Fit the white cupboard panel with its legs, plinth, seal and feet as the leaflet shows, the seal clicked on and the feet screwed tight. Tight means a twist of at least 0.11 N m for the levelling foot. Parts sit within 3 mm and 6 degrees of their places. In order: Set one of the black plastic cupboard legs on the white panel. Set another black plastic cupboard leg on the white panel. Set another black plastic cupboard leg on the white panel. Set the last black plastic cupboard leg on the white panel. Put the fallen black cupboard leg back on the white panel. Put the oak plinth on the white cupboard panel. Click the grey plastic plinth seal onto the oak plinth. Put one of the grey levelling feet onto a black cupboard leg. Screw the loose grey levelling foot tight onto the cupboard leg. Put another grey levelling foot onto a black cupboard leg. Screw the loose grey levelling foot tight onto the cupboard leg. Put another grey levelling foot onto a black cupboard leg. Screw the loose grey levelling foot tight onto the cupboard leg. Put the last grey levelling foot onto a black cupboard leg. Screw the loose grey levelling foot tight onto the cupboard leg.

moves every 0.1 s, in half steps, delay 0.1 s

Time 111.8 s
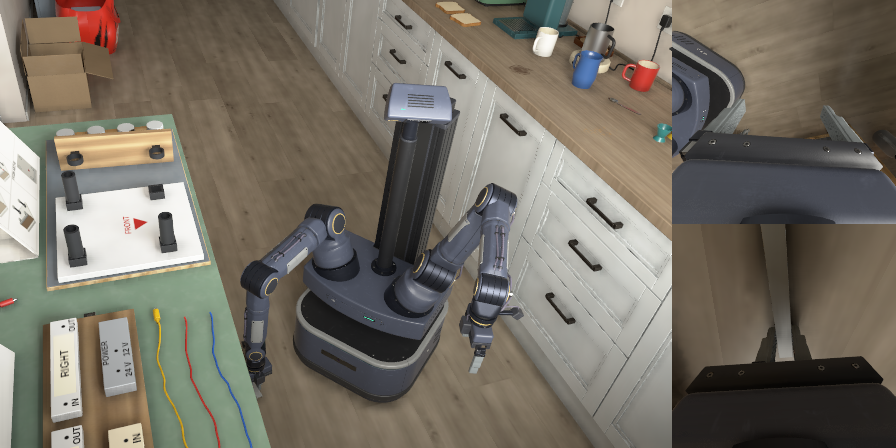C539 R470968588500600500584500554021e472831588 L615815515500600500498500400110e631748591

R510500509
hold
R501498502
hold
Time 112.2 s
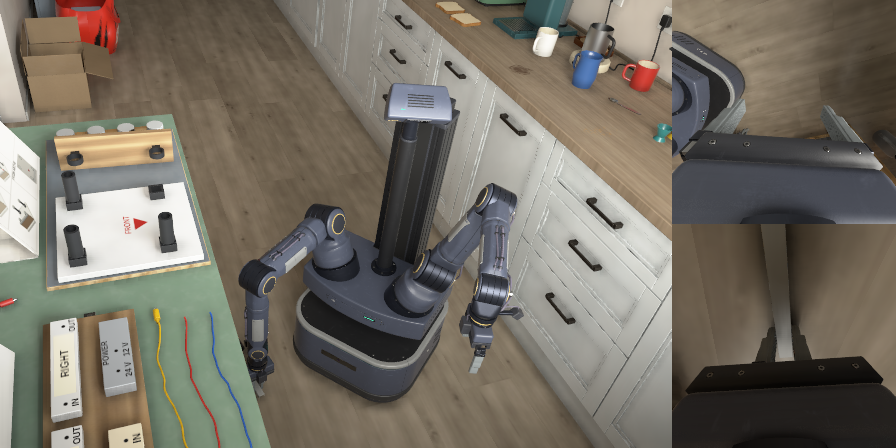C539 R472968589500600500584500554021e471831589 L615815515500600500498500400110e631748591

hold
R495462497
R489424493
R484398489500504500500
R485394488500506500500
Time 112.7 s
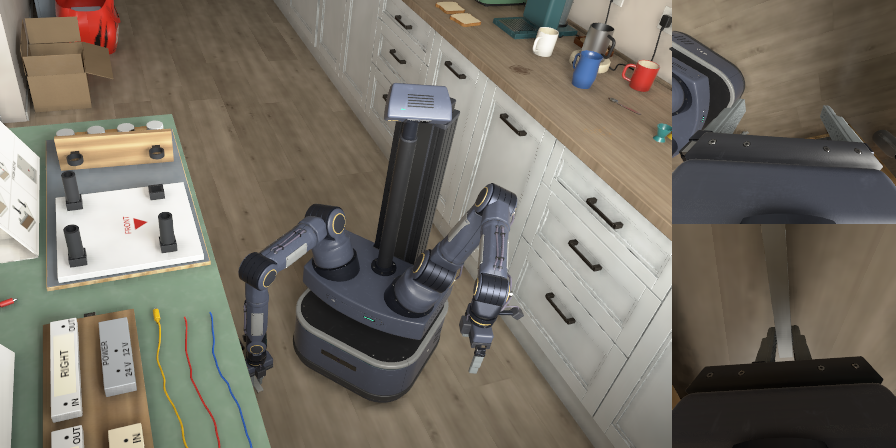C539 R470958588500600500584500554021e471824589 L615815515500600500498500400110e631748591

R486392484500506500500
R485390482500506500500
R487392481502508499500
R487392481502508499500
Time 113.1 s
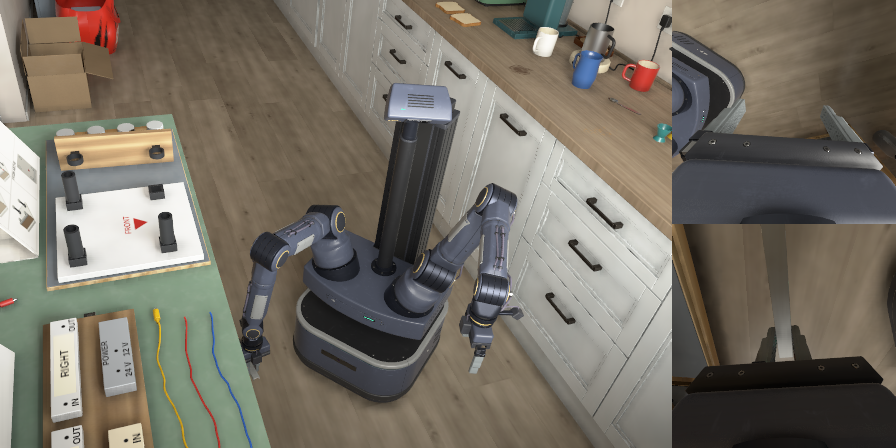C539 R467935585500600500587500549021e479802588 L615815515500600500498500400110e631748591

R490392482500508500500
R489392485501508502500
R490390489501508502500
R491392492500508500500
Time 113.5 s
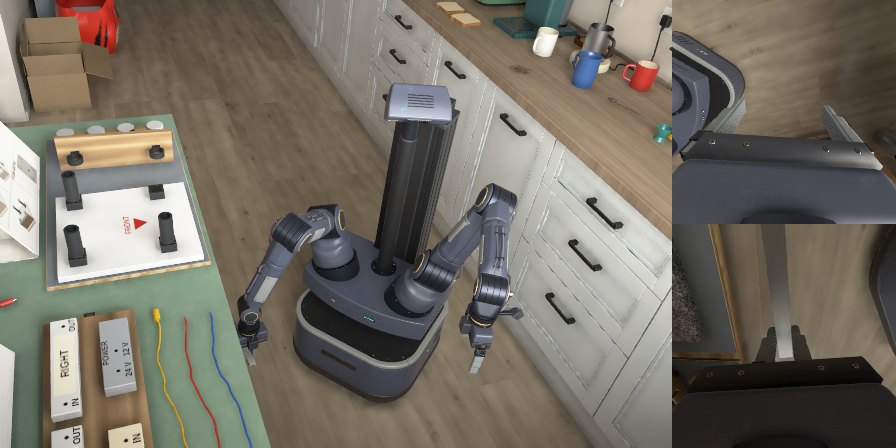C539 R465916581500600500589500545021e494784589 L615815515500600500498500400110e631748591

R491388497
R491392499502502499500
R491392499
R491392499e549452540
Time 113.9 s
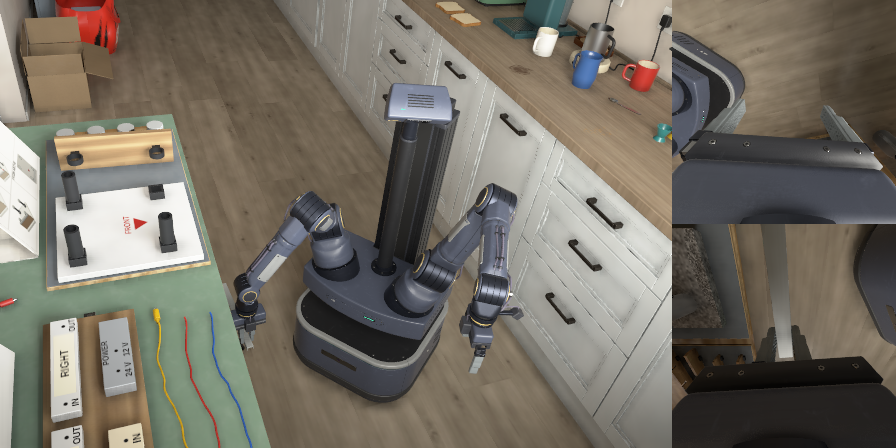C539 R463890580500600500591500541021e506770597 L615815515500600500498500400110e631748591

R491388499e546454544
R492390501500500500500e538458544
R492392501
R492392501
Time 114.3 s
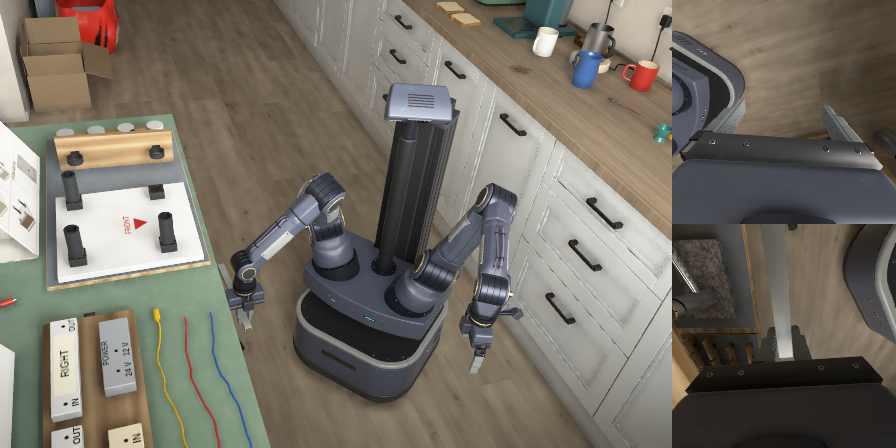C539 R462870580500600500591500541021e515760606 L615815515500600500498500400110e631748591

R491390499
R494390500
R494388500
R494390500
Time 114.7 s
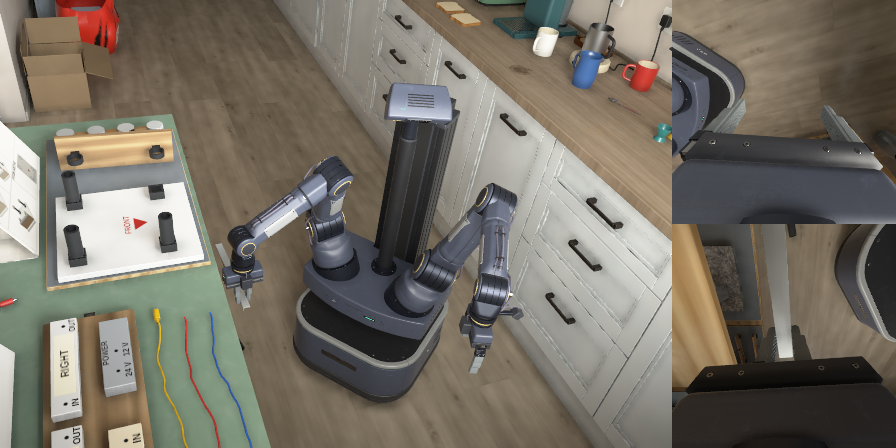C539 R460844580500600500591500541021e520753617 L615815515500600500498500400110e631748591

R494390500500502500500
R496392501
R498406501
R498422501
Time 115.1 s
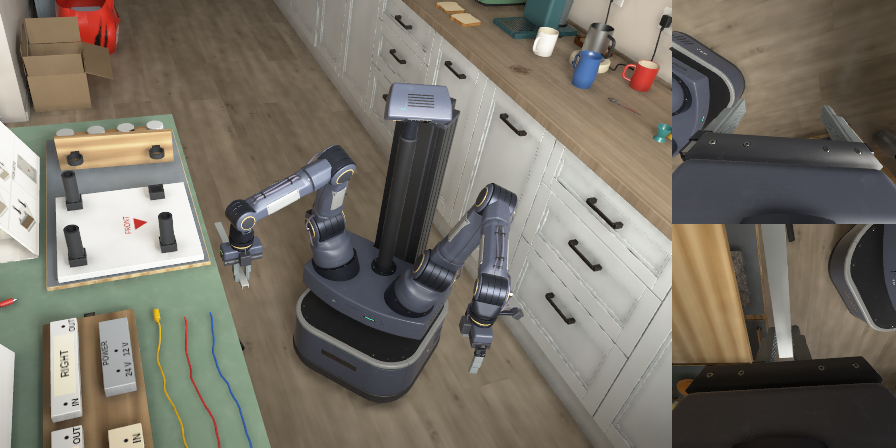C539 R459822580500600499592500540021e522749625 L615815515500600500498500400110e631748591

R498456501
R498484501
hold
hold
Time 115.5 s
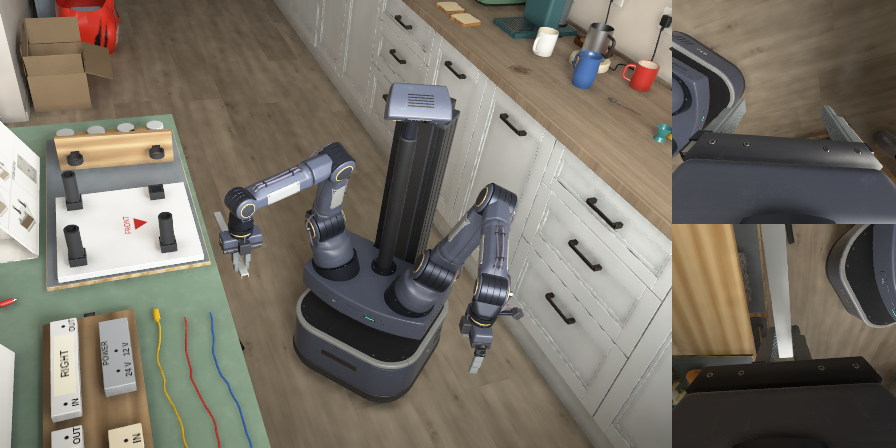C539 R459814580500600500592500540021e521748627 L615815515500600500498500400110e631748591

hold
hold
hold
R501500502
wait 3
R501496502
R501492502e504498492 L501492502
R501484502e504488492 L501484502e500486500
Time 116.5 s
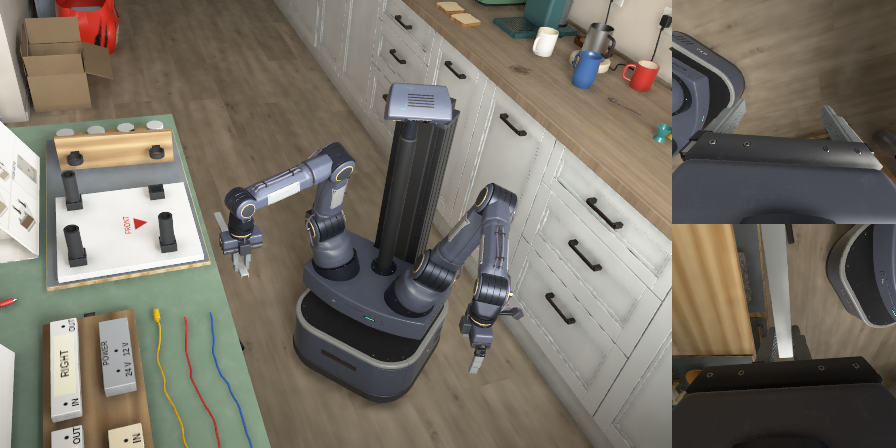C539 R459814580500600500592500540021e521748627 L615815515500600500498500400110e631748591

R500476500e503478495 L500474500e499476498
R498470501e499470498 L498468501e499468498
R499462503e499462498 L499462503e499462498
R501454502e499458498 L501454502e500456500
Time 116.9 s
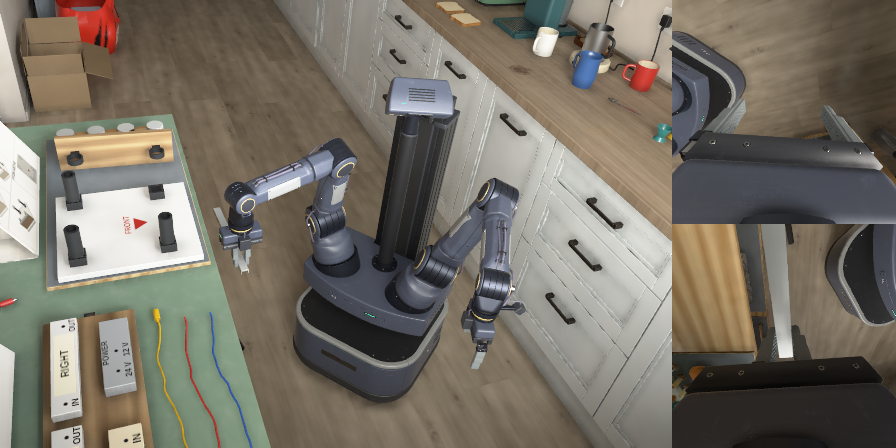C539 R459809580500600500592500540021e522744627 L615809515500600500498500400110e631743591

R501448502e500456500 L501448502e500456500
R501446502e498458501 L501446502e500458500
R501450502e500456500 L499448503e500456500
R501454502e499458498 L501454502e500456500
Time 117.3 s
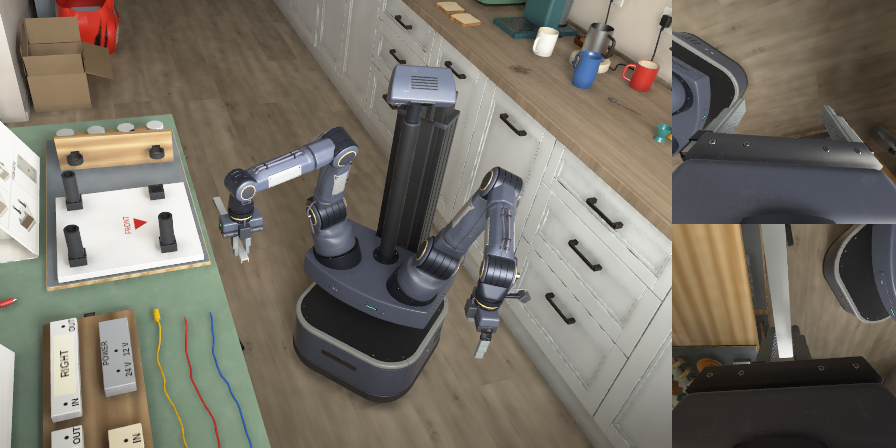C539 R459798580500600500592500540021e522735627 L615798515500600500498500400110e631734591

R498456501e499456498 L500456500e499456498
R499454503e499456498 L500454500e499456498
R501456502e499458498 L500454500e499456498
R501456502e499456498 L501456502e500456500
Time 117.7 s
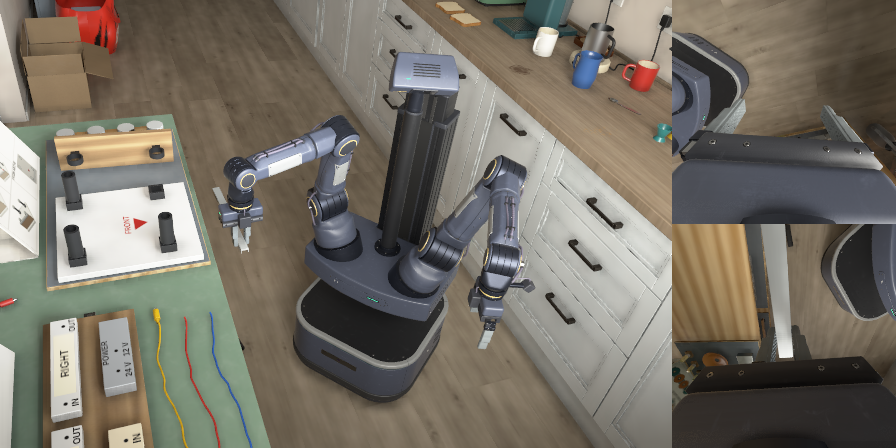C539 R459789580500600500592500540021e522726627 L615789515500600500498500400110e631725591

R501456502e499456498 L501456502e500456500
R501454502e499456498 L501454502e500456500
R501454502e499456498 L499452503e500456500
R499458503e499458498 L499458503e500458500
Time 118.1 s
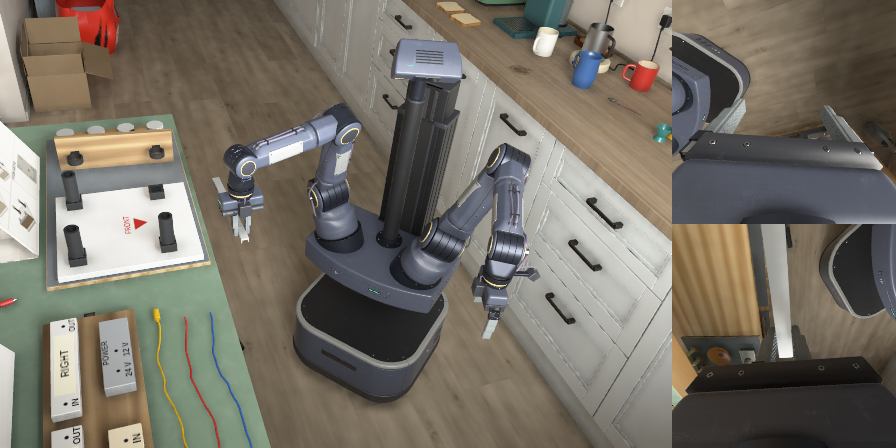C539 R459780580500600500592500540021e522717627 L615780515500600500498500400110e631716591

R499454503e499458498 L501454502e500458500
R501454502e499458498 L501454502e500458500
R501456502e499458498 L501456502e500458500
R501458502e499458498 L499458503e499458498
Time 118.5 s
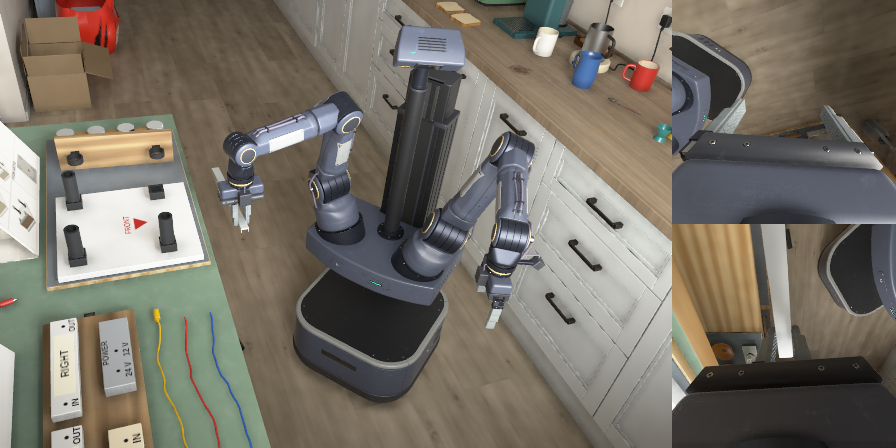C539 R459771580500600500592500540021e522708627 L615771515500600500498500400110e631707591

R501458502e499458498 L501458502e499458498
R501456502e499458498 L501456502e499458498
R501458502e499458498 L501456502e499458498
R499458503e499458498 L499458503e499458498
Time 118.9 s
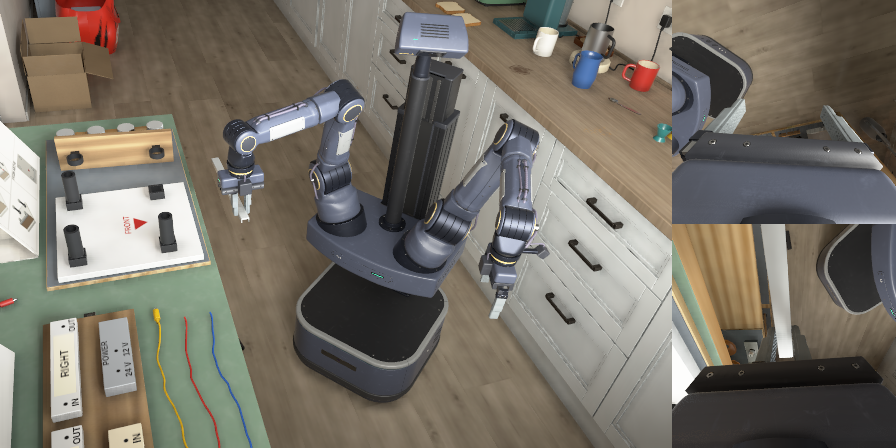C539 R459763580500600500592500540021e522699627 L615763515500600500498500400110e631698591

R499458503e499458498 L499458503e499458498
R499456503e499458498 L501456502e499458498
R501454502e499456498 L501454502e499456498
R501456502e499456498 L501456502e499456498
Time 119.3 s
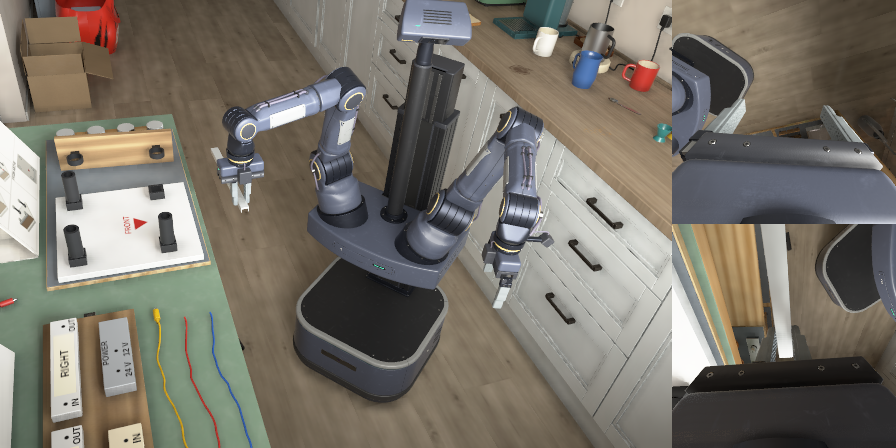C539 R459753580500600500592500540021e522690627 L615753515500600500498500400110e631689591

R501454502e499456498 L501454502e499456498
R501456502e499458498 L501456502e499458498
R501456502e499458498 L499456503e499458498
R501458502e499458498 L499456503e500458500
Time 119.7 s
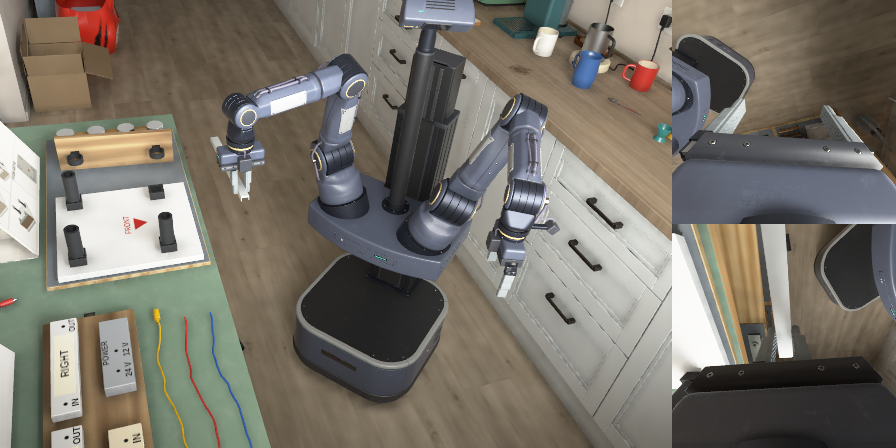C539 R459744580500600500592500540021e522681627 L615744515500600500498500400110e631680591

R499456503e499456498 L501454502e500456500
R499456503e499456498 L501454502e499456498
R499460503e499458498 L501460502e499456498
R501466502e499458498 L499466503e499458498
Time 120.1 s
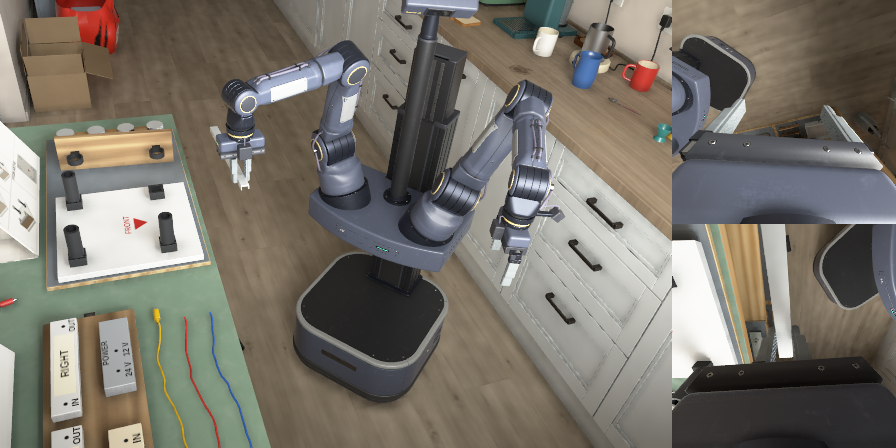C539 R459736580500600500592500540021e522672627 L615736515500600500498500400110e631671591

R501474502e501466497 L499474503e499466498
R501482502e501480497 L499482503e499478498
Re499492498 L501490502
hold
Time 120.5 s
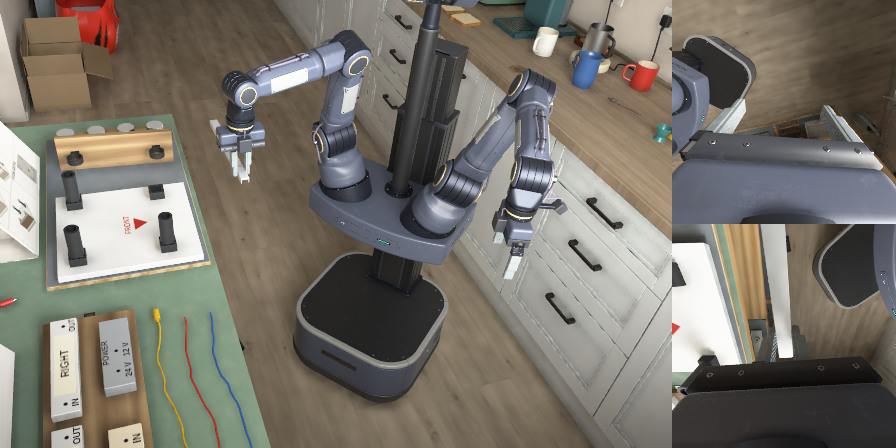C539 R459731580500600500592500540021e522665626 L615731515500600500498500400110e631664591

hold
R465490522500498500500
R430484542501496502500
R406482559500494500500
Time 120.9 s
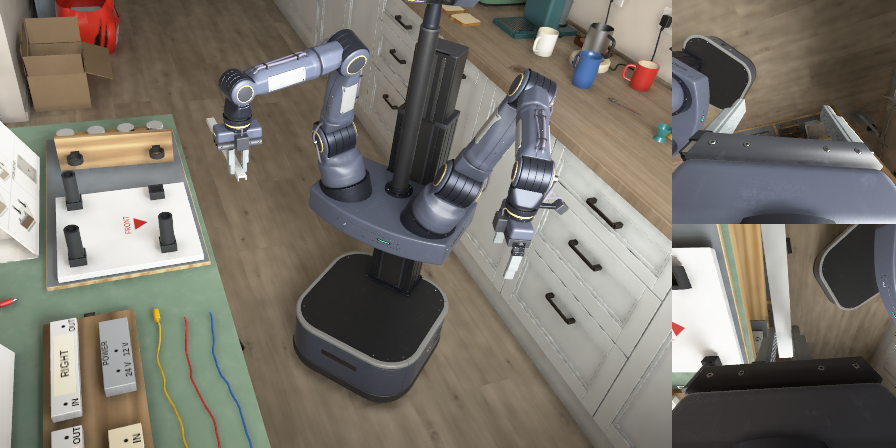C539 R455730582500600500591500541021e521665627 L615731514500600500498500400110e631664591

R405482563502494499500
R407484569500494500500
R410488577501492502500
R419492584501484502500
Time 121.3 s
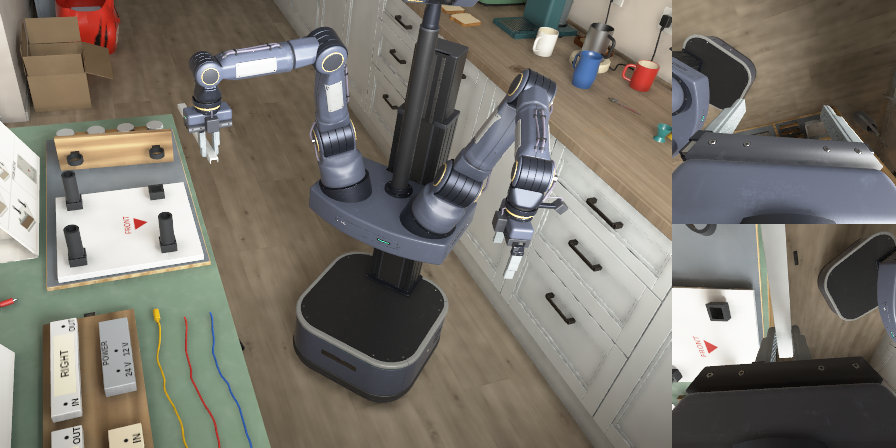C539 R435727595500600500589500545021e507665628 L615731515500600500498500400110e631664591

R425496591501474502500
R431498595501466502500
R436498599500462500500
R440498598500460500500
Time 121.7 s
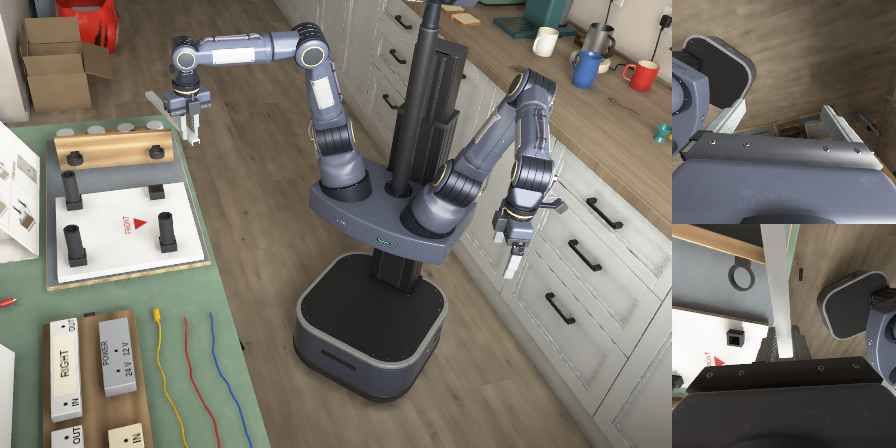C539 R420726614500600500579500562021e497666634 L615731515500600500498500400110e631664591

R446498590501460502500e460510520
R454498577501460502500
R460498562503460501500
R463500553502460499500
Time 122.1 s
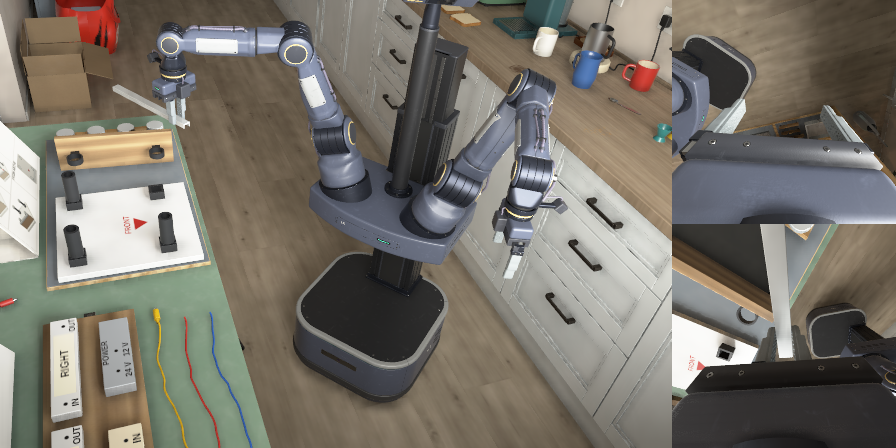C539 R409726631500600500558500582021e488667640 L614731515500600500498500400110e631664591

R465504546500460500500
R468506542500460500500
R471506539501460502500
R473510534501460502500
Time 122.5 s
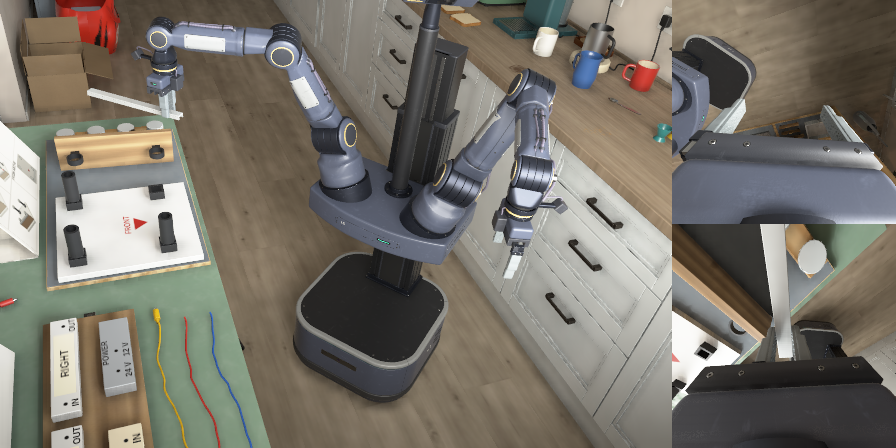C539 R402727640501600500532500595021e480671642 L614731515500600500498500400110e631664591

R475512532501460502500
R477516525500460500500
R478518516500460500500
R477524506500460500500
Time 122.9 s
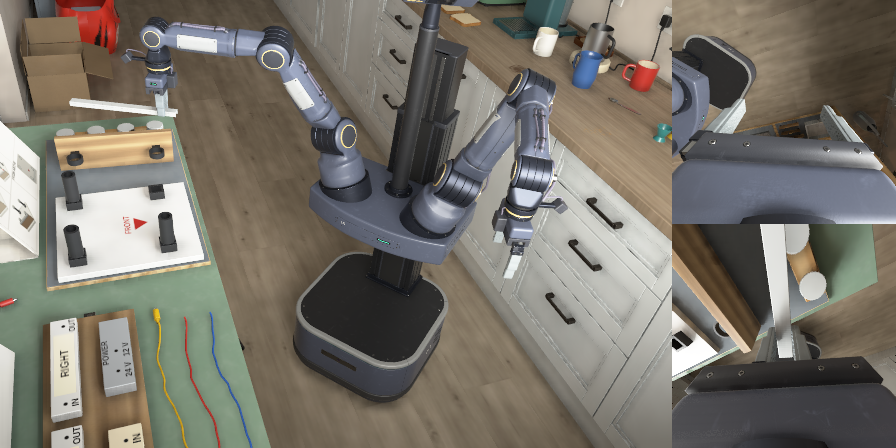C539 R397730646500600500506500600021e475673643 L614731515500600500498500400110e631664591

R477534501501460502500
R482554496500460500500
R485570494500462500500
R491576497500476500500
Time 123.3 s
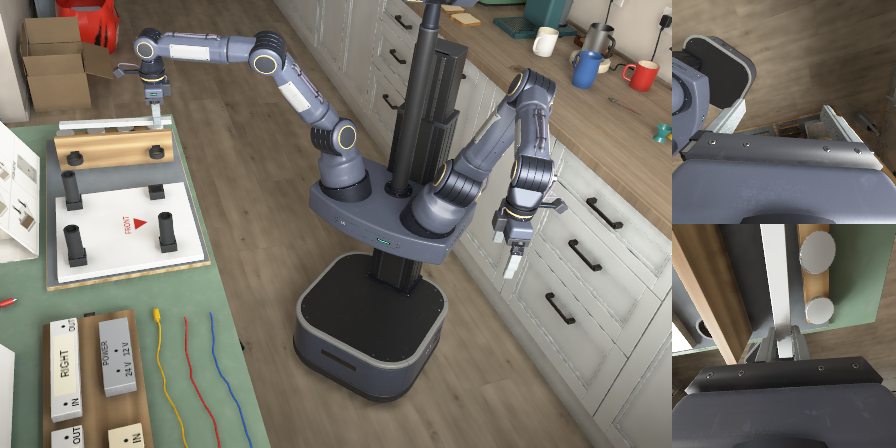C539 R392740646501600500473500596021e470677643 L614731515500600500498500400110e631664591

R498570501
R501544502
hold
R503498501
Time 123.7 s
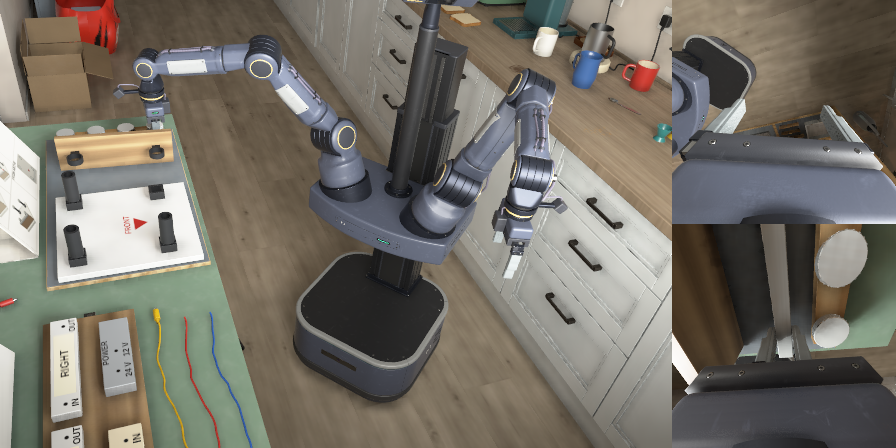C539 R391752645501600501467500594021e467679641 L614731515500600500498500400110e631664591

hold
hold
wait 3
R501496502e500500494
Re500500494
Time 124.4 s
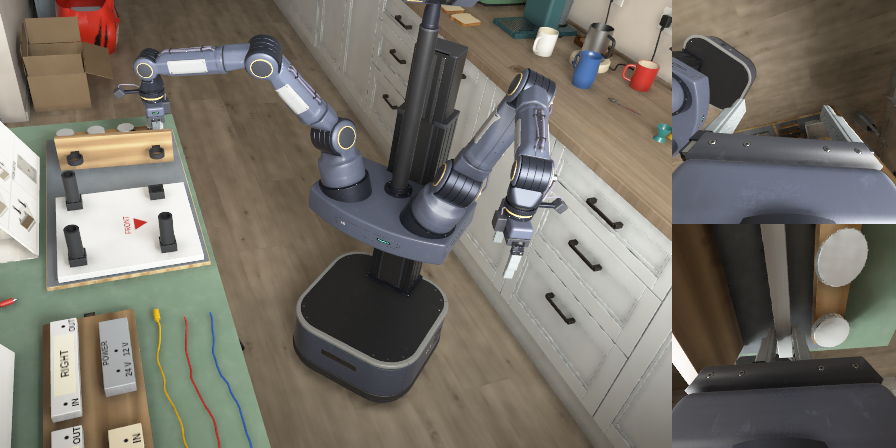C539 R391752645501600501467500594021e467679642 L614731515500600500498500400110e631664591

hold
hold
hold
R504512499
